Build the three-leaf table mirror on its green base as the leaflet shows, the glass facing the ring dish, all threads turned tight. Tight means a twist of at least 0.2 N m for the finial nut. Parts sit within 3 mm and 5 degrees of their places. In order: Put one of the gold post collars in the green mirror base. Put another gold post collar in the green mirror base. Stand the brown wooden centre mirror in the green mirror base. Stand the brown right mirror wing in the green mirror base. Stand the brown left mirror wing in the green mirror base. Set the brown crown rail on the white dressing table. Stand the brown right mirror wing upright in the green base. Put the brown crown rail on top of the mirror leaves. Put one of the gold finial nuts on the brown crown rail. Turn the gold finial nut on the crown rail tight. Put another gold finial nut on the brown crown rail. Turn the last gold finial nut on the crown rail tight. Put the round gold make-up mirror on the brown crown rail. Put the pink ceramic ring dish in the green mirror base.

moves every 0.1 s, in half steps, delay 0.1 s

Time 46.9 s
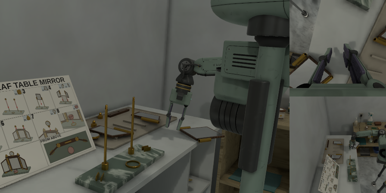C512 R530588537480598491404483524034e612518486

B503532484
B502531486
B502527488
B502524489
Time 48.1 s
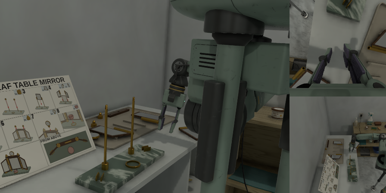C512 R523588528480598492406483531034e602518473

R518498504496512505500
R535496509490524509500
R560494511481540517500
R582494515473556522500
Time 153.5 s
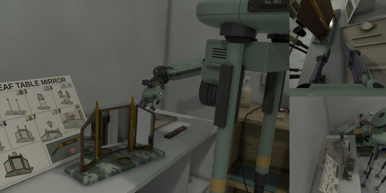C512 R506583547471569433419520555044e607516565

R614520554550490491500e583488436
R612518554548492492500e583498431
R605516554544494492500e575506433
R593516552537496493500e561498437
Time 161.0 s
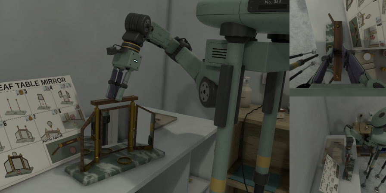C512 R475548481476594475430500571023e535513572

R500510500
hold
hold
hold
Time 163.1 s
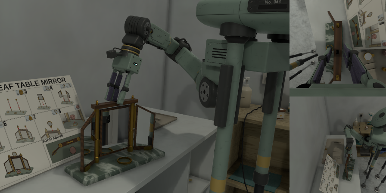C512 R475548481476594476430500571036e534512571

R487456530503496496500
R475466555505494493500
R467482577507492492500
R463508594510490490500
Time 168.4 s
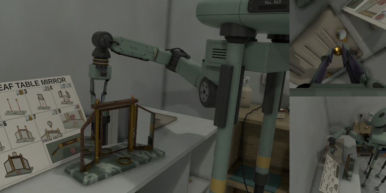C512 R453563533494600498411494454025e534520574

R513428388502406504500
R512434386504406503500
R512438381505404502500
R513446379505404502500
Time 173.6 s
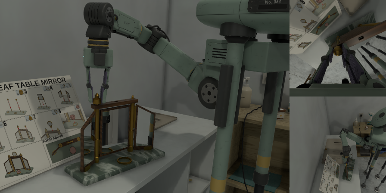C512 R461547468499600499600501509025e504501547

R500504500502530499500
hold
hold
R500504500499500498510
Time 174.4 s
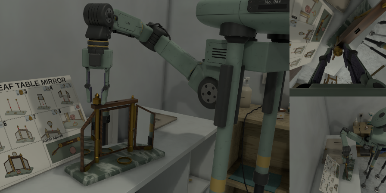C512 R461547468500600499600500495033e505500546

R500496500502450499500e482526501
R500494500502406499500
R500496500500382500500
R500498500501378502500e470554499
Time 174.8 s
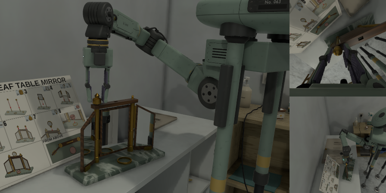C512 R461546468500600499587500549033e501507547

R500500500501376502500e481534499
R500502500500376500500e489518497
R500500500502378499500e500498500
R500500500500374500500e497502499
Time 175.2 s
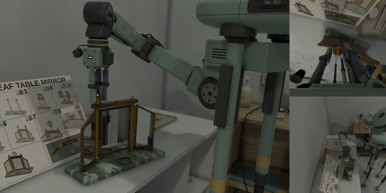C512 R461546468500600500516500599033e498512546

R500500500501378502500e500500500
R500500500501376502500e505492502
R500500500500374500500e502496499
R500500500500376500500e500500500
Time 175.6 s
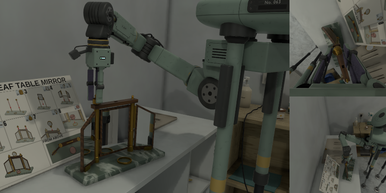C512 R461546468500600500434500575033e498511546

R500502500500378500500e500500500
R500500500500374500500e497504499
R500500500500376500500e500500500
R500500500500376500500e497506499
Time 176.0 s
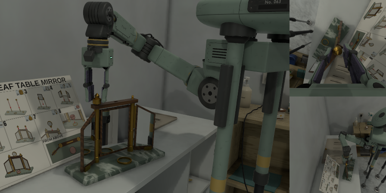C512 R461546468500600500400500497033e498512546

R500500500501376502500e500500500
R500500500501374502500e503494501
R500500500500374500500e500498500
R500500500502374499500e502496499
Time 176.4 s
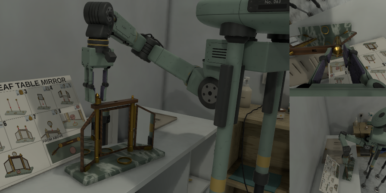C512 R461546468500600500440500420033e498511546

R500500500500378500500e497506499
R500500500500378500500e500500500
R500500500500374500500e500500500
R500500500501384502483e500500500
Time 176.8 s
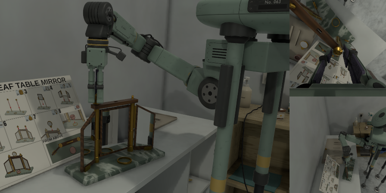C512 R461546468500600500523500403033e498512546

R500500500501426502500
R500500500500470500500
hold
hold
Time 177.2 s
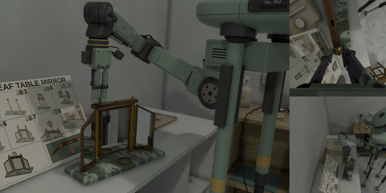C512 R461546468500600500554500416025e497513546

hold
R500500500500508500500
R500500500500546500500e514474501
R500500500500588500500
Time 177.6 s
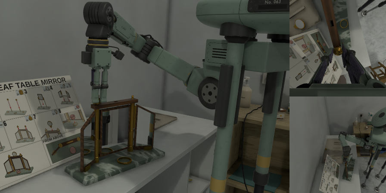C512 R461546468500600500543500410025e498511546

R500500500500612500500
R500500500500614500500e518468499
R500500500500616500500e512480500
R500500500500618500500e503498501
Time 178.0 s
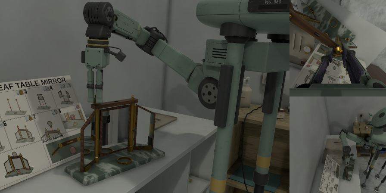C512 R461546468500600500464500407025e502503546

R500500500500616500500e503498501
R500500500498616501500e501500502
R500500500498618501500e501500502
R498500501500618500500e503498501
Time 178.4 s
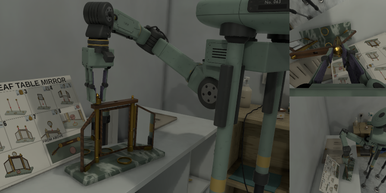C512 R462546468500600500407500463025e502503546

R498500501500616500500e500502500
R498500501500614500500e503496501
R498500501500618500500e501500502
R498500501500616500500e494510501
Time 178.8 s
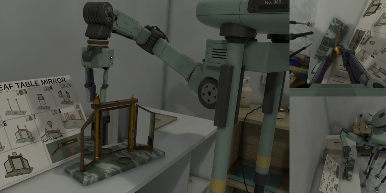C512 R462547468500600500411500545025e503503546

R498500501500614500500e498504501
R498500501500614500500e501500502
R498500501500614500500e501502502
R498500501500616500500e503496501
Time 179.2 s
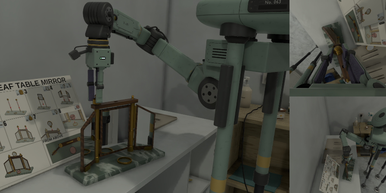C512 R461547468500600500472500596025e502504546

R498500501500616500500e501500502
R498500501500618500500e503496501
R500500500500618500500e501500502
R501500502500620500500e501502502
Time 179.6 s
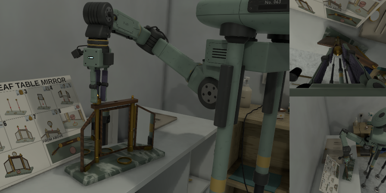C512 R461547468500600500552500586025e503503546

R501500502500618500500e503498501
R500500500500618500500e500500500
R500500500500618500500e506488499
R500500500500610500500
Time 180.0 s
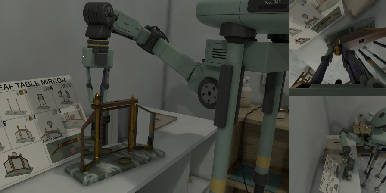C512 R461547468500600500598500520025e503502546

R500500500500572500500
hold
hold
R500500500500500500500
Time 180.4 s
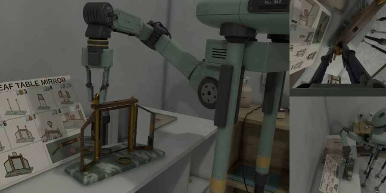C512 R461547468500600500599500488025e505498546

R500500500500500500510
R500500500500500500508
hold
hold
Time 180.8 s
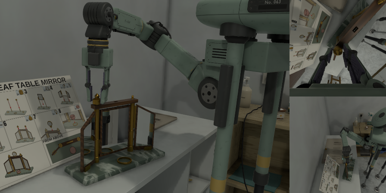C512 R461547468500600500599500488033e505498545

R500500500500492500500
R500500500500454500500
R500500500500412500500e474546507
R500500500500390500500
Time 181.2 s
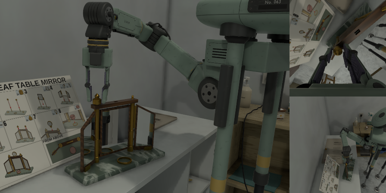C512 R461547468500600500598500519033e503503546

R500500500500384500500
R500500500500382500500
R500502500500384500500e486526499
R500502500500386500500e495508498
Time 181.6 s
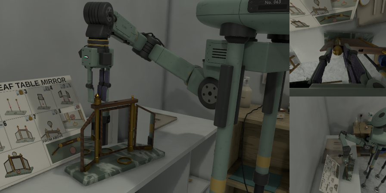C512 R461547468500600499553501585033e498511546

R500500500501384502500e499498498
R500500500501384502500e495508498
R500500500500386500500e497504499
R500500500500386500500e502496499
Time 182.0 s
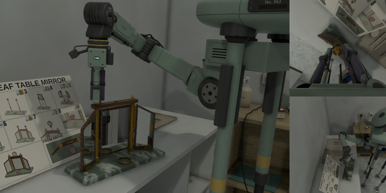C512 R461547468500600500473500596033e498512546

R500498500500384500500e502496499
R502500499500384500500e503496501
R500500500500384500500e497504499
R500500500501386502500e500500500
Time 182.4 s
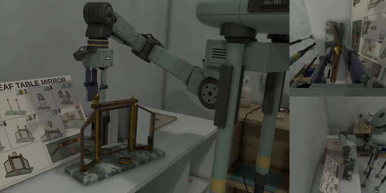C512 R461547468500600500411500545033e498512546

R500500500501384502500e496504497
R500500500500382500500e502496499
R500500500500384500500e503494501
R500500500500384500500e500500500
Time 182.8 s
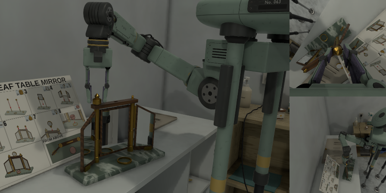C512 R461547468500600500407500464033e498511546

R500500500501386502500e496504497
R500502500500386500500e497506499
R500500500500384500500e503494501
R500500500500384500500e502496499
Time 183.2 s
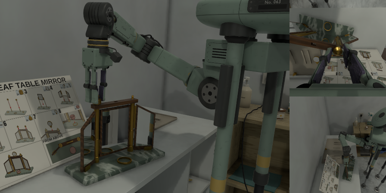C512 R461547468500600499463499407033e498512546

R500500500501384502500e502496499
R500500500501384502500e496506497
R500498500501392502483e500498500
R500500500500432500500
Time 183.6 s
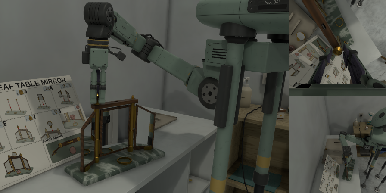C512 R461547468499600500542500409032e498512546

R500500500502472499500
hold
R500500500500500500500
hold
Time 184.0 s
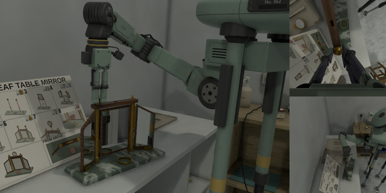C512 R461547468500600500553500415025e497512546

R500500500500508500500
R500500500500546500500
R500500500500588500500e526456502
R500500500500612500500
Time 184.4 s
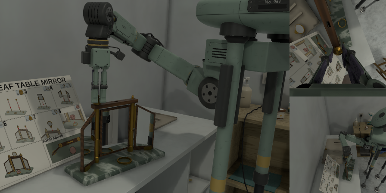C512 R461547468500600500524500403025e500508547

R500500500500614500500e520466498
R500500500500618500500e511480499
R500500500500616500500e500498500
R500500500500618500500e496508500
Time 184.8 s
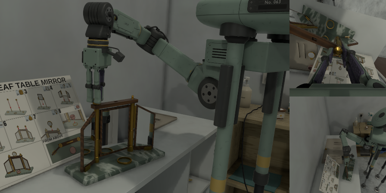C512 R461547468500600500444500417025e503503546

R500500500500614500500e497502499
R500500500500616500500e497502499
R500500500500616500500e502496499
R500500500500616500500e500500500
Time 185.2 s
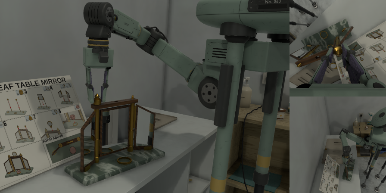C512 R461547468500600500401500485025e502504546

R500500500500616500500e500502500
R500500500500616500500e503498501
R498500501499616498500e500500500
R498500501497614499500e501498502
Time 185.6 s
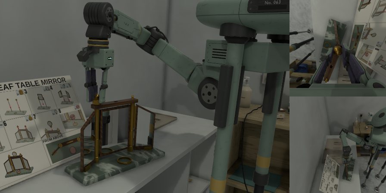C512 R461547468500600500422500562025e502503546

R498500501500618500500e501500502
R500500500500618500500e500502500
R500500500500618500500e502498499
R500500500500618500500e501500502
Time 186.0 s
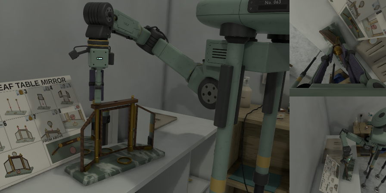C512 R461547468500600500493500600025e503503546

R498500501498616501500e503496501
R498500501498618501500e501500502
R498500501498618501500e495510503
R500500500500618500500e499504503
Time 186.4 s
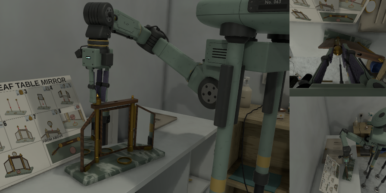C512 R461547468500600500569500573024e502503546

R500500500498618501500e501502502
R500500500498616501500
R500500500498608501500e521468497
R500500500500570500500
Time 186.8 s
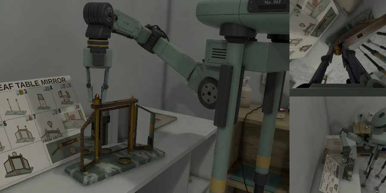C512 R461547468500600500600500499024e505500546

hold
R500500500500504500500
hold
R500500500500500500510
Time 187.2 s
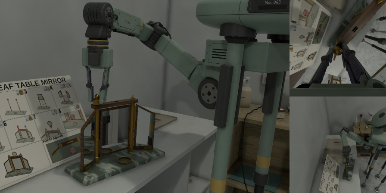C512 R461547468500600500599500487024e505499546

R500500500500500500508
hold
hold
R500500500500492500500
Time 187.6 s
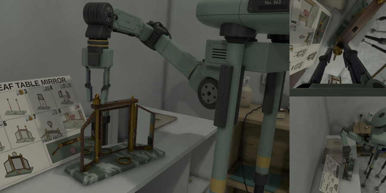C512 R461547468500600500599500487033e505499546

R500500500500454500500
R500500500500412500500
R500502500500388500500e469554506
R500500500500386500500
